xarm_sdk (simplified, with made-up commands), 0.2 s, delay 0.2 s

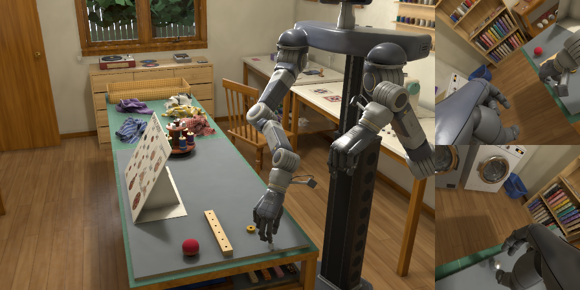R 544 197 63, 0 0 -100, 94 35 0, 32, tips 14 23 125, 24 71 126, 6 70 125, -10 40 66, -21 39 59. L 442 359 315, 0 0 -100, -97 26 0, 19, tips 15 -23 124, 15 -70 125, 7 -43 74, -10 -40 66, -21 -39 60. Base. Camera 1310 999 841, -53 -75 -39, -81 58 -2
right.set_servo_cartesian([543.8, 197.1, 63.4, -179.9, 0.1, 110.2])
right.set_gripper_position(285)
right.move_thumb(14.5, 23.2, 124.6)
right.move_index(24.0, 70.5, 125.6)
right.move_middle(6.2, 70.3, 125.4)
right.move_ring(-9.8, 40.4, 65.9)
right.move_little(-21.0, 39.4, 59.3)
left.set_servo_cartesian([442.1, 359.1, 315.1, -180.0, 0.2, -105.1])
left.set_gripper_position(166)
left.move_thumb(14.9, -22.9, 124.1)
left.move_index(15.2, -70.4, 125.2)
left.move_middle(6.6, -42.9, 74.3)
left.move_ring(-9.9, -40.1, 65.9)
left.move_little(-21.0, -39.3, 59.5)
base.move(0.0, 0.0, 0.0)

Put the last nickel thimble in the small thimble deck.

right.set_servo_cartesian([544.1, 197.5, 51.5, -179.9, 0.1, 110.2])
right.set_gripper_position(287)
right.move_thumb(14.6, 23.2, 124.6)
right.move_index(24.0, 70.9, 125.6)
right.move_middle(6.2, 70.4, 125.4)
right.move_ring(-9.8, 40.4, 65.3)
right.move_little(-21.6, 39.7, 58.6)
left.set_servo_cartesian([442.2, 358.7, 315.2, -180.0, 0.2, -105.1])
left.set_gripper_position(168)
left.move_thumb(15.1, -22.9, 123.8)
left.move_index(15.1, -70.8, 125.1)
left.move_middle(6.5, -43.1, 74.6)
left.move_ring(-10.0, -40.0, 65.9)
left.move_little(-21.3, -39.3, 59.3)
base.move(0.0, -0.1, 0.0)
